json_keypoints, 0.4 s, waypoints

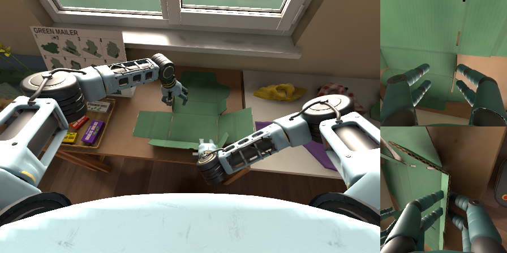R 343 -63 823, 57 -1 -82, -82 2 -57, 0, tips 19 -5 130, 19 8 130, -19 6 130, -19 -7 130. L 570 63 855, 12 -14 -98, 5 99 -14, 49, tips 18 32 131, 19 -33 131, -19 -33 131, -19 33 132. Base. Head 0 62. Camera 118 0 1444, 47 0 -88, 0 -100 0
{"right": {"points": [274.7, -61.3, 921.6, 351.4, -63.0, 828.8, 335.0, -62.6, 817.4], "thumb": [18.7, -5.1, 129.7], "index": [18.6, 8.4, 129.7], "middle": [-18.6, 6.4, 130.4], "ring": [-18.6, -7.1, 129.5]}, "left": {"points": [555.9, 80.5, 972.7, 571.7, 97.6, 850.0, 568.5, 29.3, 859.5], "thumb": [18.2, 32.1, 131.3], "index": [18.6, -33.2, 130.8], "middle": [-18.6, -33.2, 131.2], "ring": [-18.6, 33.4, 131.6]}, "base": [0.0, 0.0, 0.000], "head": [0.002, 1.082]}

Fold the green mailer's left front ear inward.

{"right": {"points": [274.9, -61.3, 921.3, 351.6, -62.4, 828.5, 335.2, -62.1, 817.0], "thumb": [18.7, 6.1, 124.5], "index": [18.6, -10.0, 119.9], "middle": [-18.6, -13.9, 118.3], "ring": [-18.6, 9.5, 120.8]}, "left": {"points": [551.0, 129.9, 998.0, 566.4, 139.1, 874.3, 562.2, 70.9, 888.4], "thumb": [18.9, 33.0, 131.3], "index": [18.6, -33.0, 130.9], "middle": [-18.6, -34.0, 130.9], "ring": [-18.6, 33.2, 131.7]}, "base": [0.0, -0.1, 0.000], "head": [0.000, 1.081]}
